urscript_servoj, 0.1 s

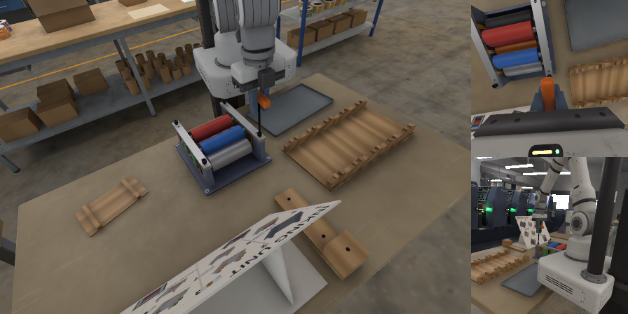R joints 11 14 128 0 38 163, 442 -77 199, -1 0 -100, -10 99 0, 17. Torso joints 603. Base. Camera 893 -272 552, -66 17 -73, 35 93 -9
servoj([0.1986, 0.2456, 2.2350, -0.0037, 0.6716, 2.8434])
rq_move(215)
set_torso([0.603])
set_base([0.000, 0.000, 0.0000])

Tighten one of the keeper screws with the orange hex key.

servoj([0.1989, 0.2357, 2.2376, -0.0041, 0.6708, 2.4595])
rq_move(255)
set_base([0.000, 0.000, -0.0001])
